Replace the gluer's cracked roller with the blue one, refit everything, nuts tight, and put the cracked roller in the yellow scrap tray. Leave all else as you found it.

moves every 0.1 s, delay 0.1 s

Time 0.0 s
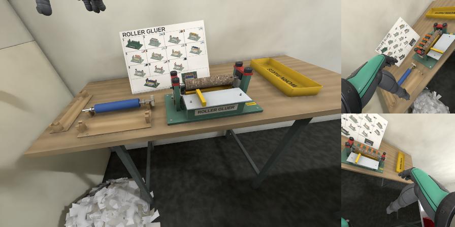C539 R567493285500600500526500597096t515488623i521606624m504606625r487607622l472604602e611497216 L458495324500600500473500404096t515512623i521394624m504394625r487393622l472396602e394503274 E517519

hold
R500497499 L500497499
R499491498e500497505 L499491498e503498505
R499484497501500500500e500492507 L499484497501500500500e504494506
R499479497e500486504 L500479497e503487504
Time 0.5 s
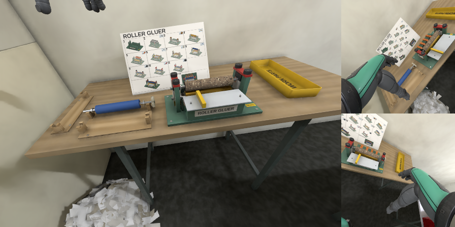C539 R567493286500600501526499597096t515488623i521606624m504606625r487607622l472604602e611499219 L458494325500600501473501404096t515512623i521394624m504394625r487393622l472396602e395505277 E517519

R499476497e498481502 L499476497e504482502
R500472498e496478503 L499472498e506480502
R500474500500500499500e496479502 L500474500500500500500e506480501
R500479501e498480498 L501479501e503481499
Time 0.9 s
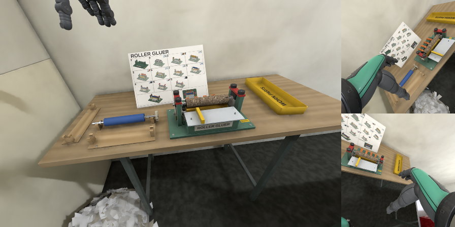C535 R569495292501600501527499596096t515488623i521606624m504606625r487607622l472604602e611503226 L460497332500600501472501404096t515512623i521394624m504394625r487393622l472396602e400511286 E517519

R500480500500500500500e498480497 L500480500e502481498
R500478499e498480497 L500479499e502480498
R500479500e498479497 L500479500e502480497
R500480501e498479496 L500479501e502479497
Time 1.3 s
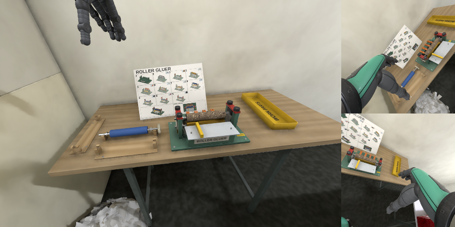C532 R571499297501600501527499596096t515488623i521606624m504606625r487607622l472604602e612507231 L462501338500600501472501404096t515512623i521394624m504394625r487393622l472396602e403515292 E517519

R500479501e497479497 L500478501e503480498
R500479501e497480498 L500479500e504481498
R500480500e497481498 L500481501e503482498
R501482501e498482498 L501482501e503483499
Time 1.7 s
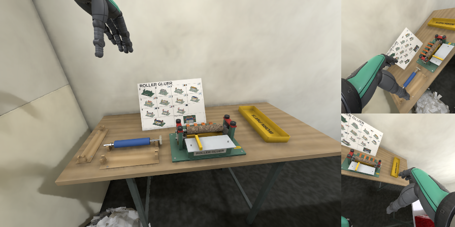C529 R572501302501600501527499596096t515488623i521606624m504606625r487607622l472604602e612511234 L464503343500600501471501404096t515512623i521394624m504394625r487393622l472396602e405519296 E517519

R501481501e498481498 L501481501e504483499
R500479501e497479498 L500480501e505482500
R500480501499500500500e497480499 L500481501e506483500
R500485502e498483498 L501485501499500500500e505486500
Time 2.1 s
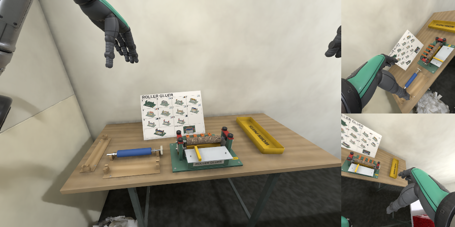C527 R574504308501600501528499596096t515488623i521606624m504606625r487607622l472604602e612514238 L466506349500600501471501404096t515512623i521394624m504394625r487393622l472396602e409523301 E517519

R501491502e500489499 L501491502e504492501
R501497502e500497501 Le504500504
L501500501500500501500
hold
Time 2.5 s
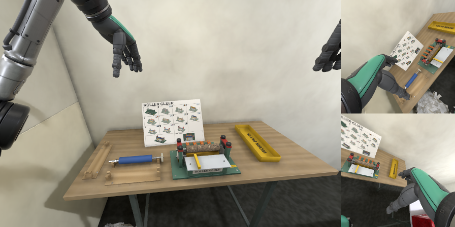C525 R575509311501600500528500596096t515488623i521606624m504606625r487607622l472604602e613516241 L467511352500600500471500404096t515512623i521394624m504394625r487393622l472396602e412527304 E517519

R500498500
hold
E499501
E491516
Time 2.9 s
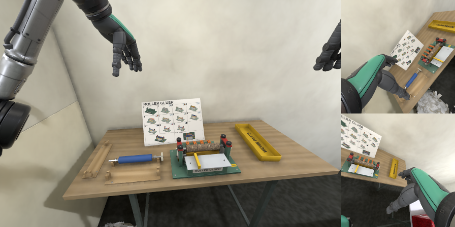C525 R575508311501600500528500596096t515488623i521606624m504606625r487607622l472604602e613516241 L467510352499600500471500404096t515512623i521394624m504394625r487393622l472396602e412526304 E517519

E476545
E459577
E447599
E446601
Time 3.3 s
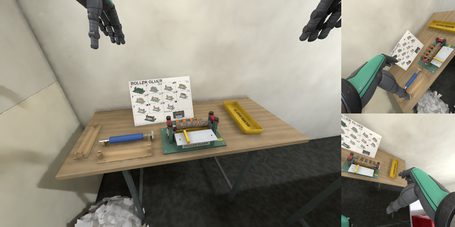C537 R566504320501600500517500599096t515488623i521606624m504606625r487607622l472604602e610512254 L454505349499600500482500402096t515512623i521394624m504394625r487393622l472396602e404522295 E511530

E456583
hold
hold
hold
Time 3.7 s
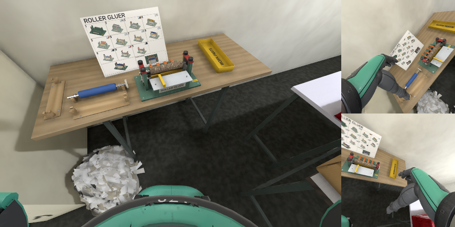C557 R548497334500600500499500600096t515488623i521606624m504606625r487607622l472604602e604505278 L433499343500600500500500400096t515512623i521394624m504394625r487393622l472396602e394515281 E500550

hold
R500499499
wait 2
B501498502
B505491511
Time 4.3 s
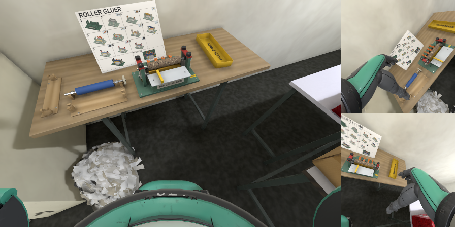C557 R548497334500600500499500600096t515488623i521606624m504606625r487607622l472604602e604505278 L432499343500600500500500400096t515512623i521394624m504394625r487393622l472396602e393515281 E500550

B512480526
B519468542
B526458554
B530451562
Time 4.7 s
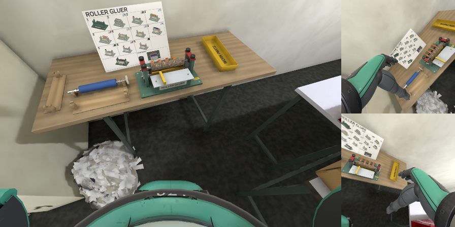C557 R548496334501600501499499600096t515488623i521606624m504606625r487607622l472604602e605505279 L432498342500600500500500400096t515512623i521394624m504394625r487393622l472396602e395515282 E500550

B532448566
B531450565
B528455560
B523463550
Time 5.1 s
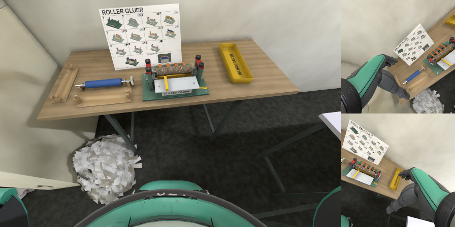C557 R548497334500600500499500600096t515488623i521606624m504606625r487607622l472604602e604505282 L432498343499600500500500400096t515512623i521394624m504394625r487393622l472396602e394515280 E500550

B517473536
B509485519
B504495506
B505499500
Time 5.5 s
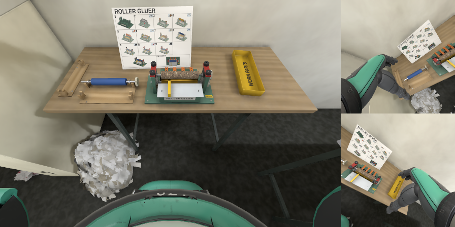C557 R548497334500600500499500600096t515488623i521606624m504606625r487607622l472604602e603505277 L432498343499600500500500400096t515512623i521394624m504394625r487393622l472396602e392515280 E500550

B511497499
B519494500
B525492500
B530491500
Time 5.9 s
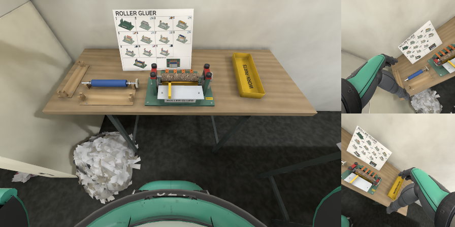C557 R548496334501600501499499600096t515488623i521606624m504606625r487607622l472604602e605505281 L432498342500600500500500400096t515512623i521394624m504394625r487393622l472396602e394515283 E500550

B534491500
B536490500
B537490500
B537490501
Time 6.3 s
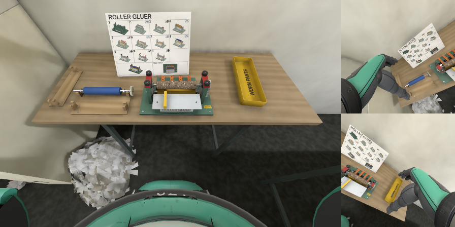C557 R548497334500600500499500600096t515488623i521606624m504606625r487607622l472604602e604505278 L432498342499600500500500400096t515512623i521394624m504394625r487393622l472396602e393515281 E500550

B536490501
B534490500
B531491500
B527492500
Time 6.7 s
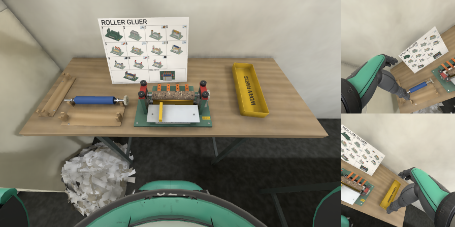C557 R548497334500600500499500600096t515488623i521606624m504606625r487607622l472604602e604505279 L432499343499600500500500400096t515512623i521394624m504394625r487393622l472396602e394515282 E500550

B521494500
B515496500
B508498500
hold
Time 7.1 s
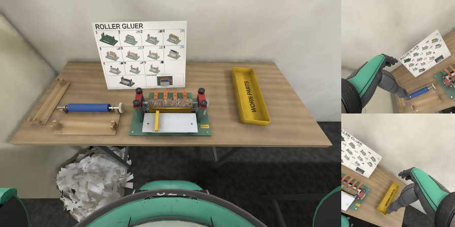C557 R548497334500600500499500600096t515488623i521606624m504606625r487607622l472604602e603505277 L432499343499600500500500400096t515512623i521394624m504394625r487393622l472396602e393515280 E500550

hold
hold
hold
hold
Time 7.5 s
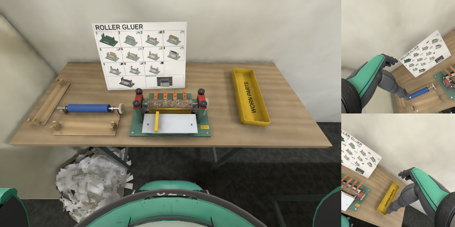C557 R548497334501600501499499600096t515488623i521606624m504606625r487607622l472604602e604505279 L432498342500600500500500400096t515512623i521394624m504394625r487393622l472396602e394515281 E500550

hold
Li499500500m500505500r500501500
Li497500500m500529496r500518501l500505503
Li496500500m501553477r500547490l503533506
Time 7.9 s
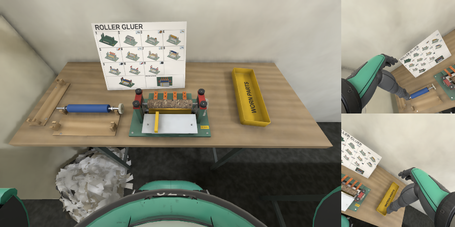C557 R548497334500600500499500600096t515488623i521606624m504606625r487607622l472604602e604505278 L432499343499600500500500400096t515512623i521394624m504395625r487393622l472396602e393515280 E500550

Li495500500m502552460r502562461l507560489
Lm502531455r503544450l507557460
Lr502518458l502530455
Ll501505469
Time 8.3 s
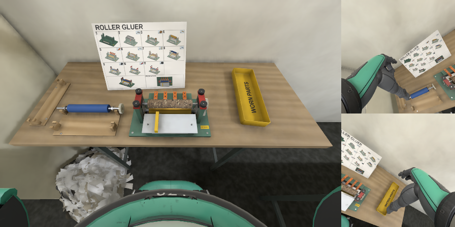C557 R548497334500600500499500600096t515488623i521606624m504606625r487607622l472604602e604505278 L432498342500600500500500400073t515512623i516395624m506454587r489457587l478456591e393515281 E500550

Lm500501497
Lr500500497l501499496
hold
Rm500497500
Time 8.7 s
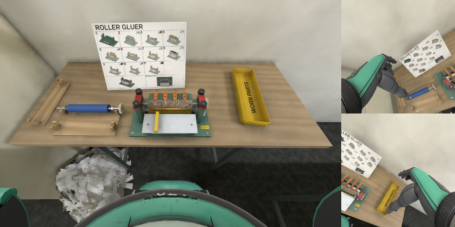C557 R548497334500600500499500600096t515488623i521606624m504606625r487607622l472604602e604505278 L432498342500600500500500400072t515512623i515395624m506456574r490460566l479460560e393515281 E500550

Ri498500500m500480498r500487501l500497502
Ri496500500m501453483r500460494l502476507
Ri495500500m502444459r502439468l506444494
Rm502461454r503449451l507439465
Ri498500500m501485467r502476453l504462454
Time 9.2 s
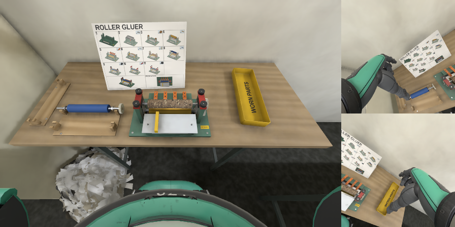C557 R548497334500600500499500600075t515488623i517605624m505550597r488552603l476561605e604505278 L432498342500600500500500400072t515512623i515395624m506456574r490460566l479460560e393515281 E500550

Rr501496474l501491465
Rl500500488
Rr500500498l501500498
Rr500500499l501500498
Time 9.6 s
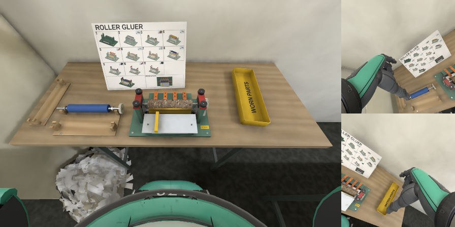C557 R548497334500600500499500600072t515488623i516605624m506544575r490540567l479538563e604505278 L432498342500600500500500400072t515512623i515395624m506456574r490460566l479460560e393515281 E500550

Rl500501497
Rl500501497
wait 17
R499500500
R497501499499499502500
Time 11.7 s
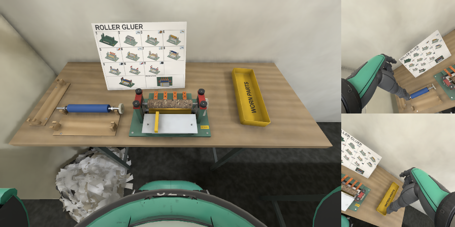C557 R548497334500600500499500600072t515488623i516605624m506544575r490540566l478539560e604505278 L432498342500600500500500400072t515512623i515395624m506456574r490460566l479460560e393515281 E500550

R493503499499498505500
R489505499498498509500
R484506498496497513500
R480506496494496516500
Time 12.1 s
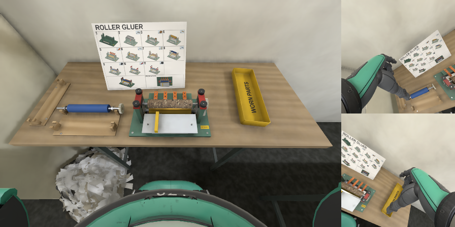C557 R542499334488599497495503600072t515488623i515606624m506544575r490540566l478539560e604507279 L432498342500600500500500400072t515512623i515395624m506456574r490460566l479460560e393515281 E500550

R476507494493496519500e504511501
R473505491491496523500e506512499
R471502487488496527500e507516499
R470497484485497530500e507518499
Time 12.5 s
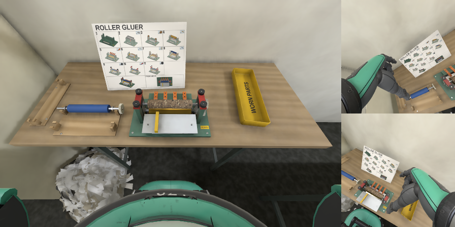C557 R530501329458589482486514598072t515488623i515606624m506544575r490540566l478539560e606513279 L432499343500600500500500400072t515512623i515395624m506456574r490460566l479460560e393515281 E500550

R471491482482498533500e508519498
R473484480478498535500e508522497
R478476479474499537500e509522495
R484468479469499539500
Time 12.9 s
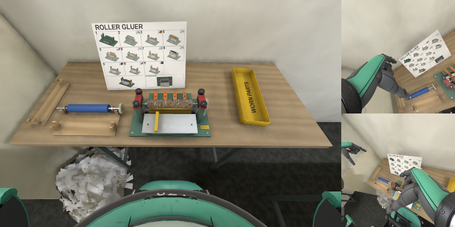C557 R518494321426555461474531592072t515488623i515606624m506544575r490540566l478539559e609519279 L432498342500600500500500400072t515512623i515395624m506456574r490460566l479460560e393515281 E500550

R493461482465499540500
R503455487460499541500
R513452495456499541500
R520453503453497540500
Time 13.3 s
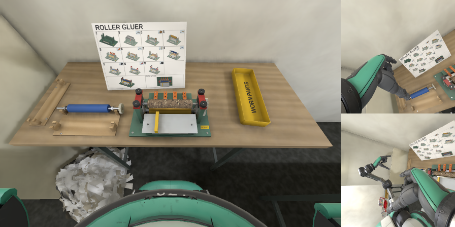C557 R516474314415481451449553568072t515488623i515606624m506544575r490540566l478539559e612528276 L432498342500600500500500400072t515512623i515395624m506456574r490460566l479460560e393515281 E500550

R520460511452495539500e507519489
R510473518455496535500e505514491
R495491521460498528500e502510495
R481508522463500522500e500507499
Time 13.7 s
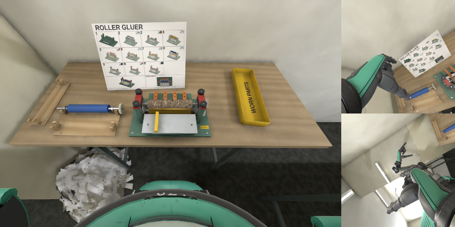C557 R523458321445418483418550528072t515488623i515606624m506544574r490540566l478539559e615536271 L432499343499600500500500400072t515512623i515395624m506456574r490460566l479460560e393515281 E500550

R475522524464502517500e499505501
R480533528461504513500
R493541535455506513500
R513549542448507517500
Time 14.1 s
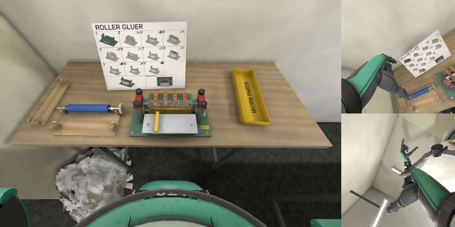C557 R516470337469415543407536504072t515488623i515606624m506544575r490540566l478539559e616539271 L432498342500600500500500400072t515512623i515395624m506456574r490460566l479460560e394515281 E500550

R532556546443508521500e508510485
R543561542442509523500e509510482
R544567531443508522500e509508480
R539569518446508522500e509506480
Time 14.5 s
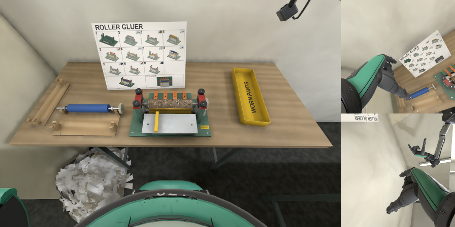C557 R533499356497473596400504498072t515488623i515606624m506544575r490540566l478539559e619543263 L432498342500600500500500400072t515512623i515395624m506456574r490460566l479460560e393515281 E500550

R532570504448509520500e507504482
R526568491450509518500e506502484
R520563480453508515500e506500484
R516558472456507513500e505500485
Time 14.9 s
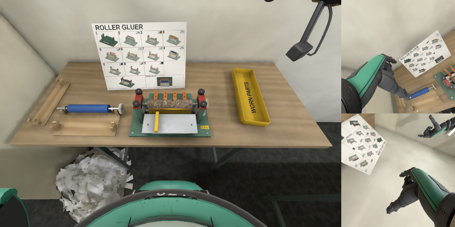C557 R545531353507545589403482517072t515488623i515606624m506544575r490540566l478539559e622544255 L432498342500600500500500400072t515512623i515395624m506456574r490460566l479460560e393515281 E500550

R512549466459507511500e505498486
R508542462461506509500e504498489
R506534461465505508500e503498490
R505527462469504506500e502498492
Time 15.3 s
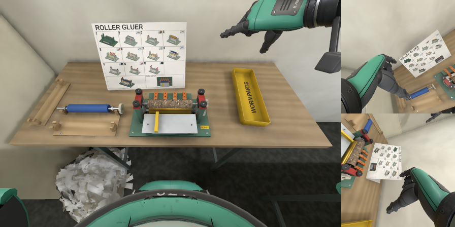C557 R549552336504587550408484536072t515488623i515606624m506544574r490540566l478539559e624543249 L432499343500600500500500400072t515512623i515395624m506456574r490460566l479460560e393515281 E500550

R504521463472503504500e502498493
R502515466475502503500e502497495
R502510470479502502500e502498495
R502507476483501501500e501499498
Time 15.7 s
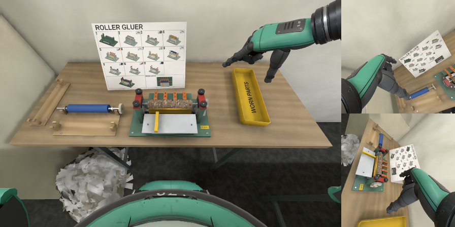C557 R551559320501599515410494544072t515488623i515606624m506544575r490540566l478539559e626541246 L432498342500600500500500400072t515512623i515395624m506456574r490460566l479460560e393515281 E500550

R501505481487501501500e500499499
R501503487491501501500e501500497
R501501492495500500500
hold
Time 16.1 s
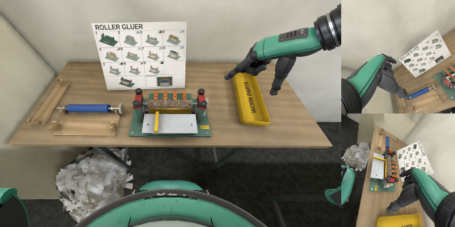C557 R551561313500600500411500545072t515488623i515606624m506544574r490540566l478539559e626541245 L432498343500600500500500400072t515512623i515395624m506456574r490460566l479460560e393515281 E500550

hold
hold
hold
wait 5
R498497501500501500500t500503501i500497501 L494522500500508500500t500497501i500509502e483511486
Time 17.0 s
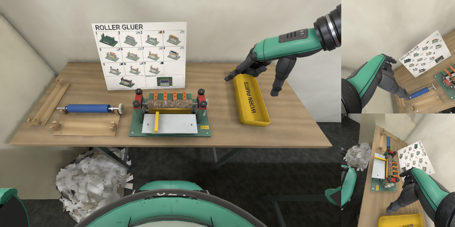C557 R551561313500600500411500545072t515488623i515606624m506544574r490540566l478539559e626541245 L432499343500600500500500400072t515512623i515395624m506456574r490460566l479460560e393515281 E500550

R496495501t500509502i500492502 L487544500500515500500t500491502i500514502e472524475
R493499502500501500500t500511501i500489501 L483554500500518500500t500489501i500516501e471531471
R492505503t500511500i500488500 L483554501500519499500t500489500i500512500e474529468
R493509504t500510500i500489500 L485553501500519499500t500490500i500511500e478526468
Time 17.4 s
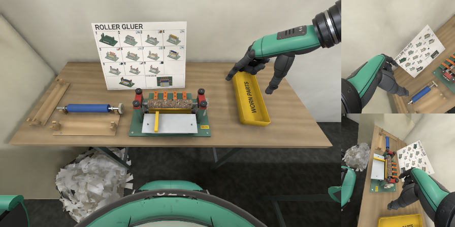C557 R549561314500600500411500546054t515499625i516593625m506544574r490540566l478539559e625544248 L427519343499600500476500403052t515501625i515412625m506456574r490460566l479460560e382526269 E500550

R493510503500501500500t500511500i500488500 L486553501500519500500t500489500i500512500e483523471
R494510503t500513500i500487500 L485553500500519500500t500488500i500512500
R494509503t500511500i500488500 L484553500500519500500t500489500i500505500
R493509503t500510500i500490500 L484553500500518500500t500490500i500505500
